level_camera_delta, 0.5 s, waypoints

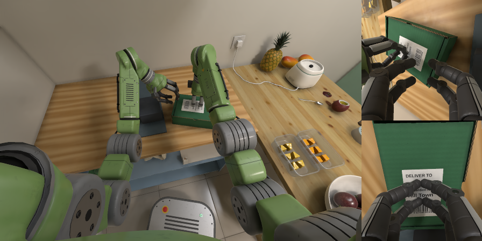R 83 562 487, 0 100 0, -15 0 -99, 0, tips 18 -8 146, 18 5 146, -18 7 146, -18 -6 146. L -36 514 481, 60 80 5, -80 60 -7, 19, tips 19 18 147, 18 -18 146, -18 -18 147, -18 18 146. Base. Head 8 56. Camera 660, 0 83 56, 100 0 0

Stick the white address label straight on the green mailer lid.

R476518502500501500500t500502499i500495498m500495498r500505498 L450485480500462500499t500501500i500500500m500500500r500500500 B500500500
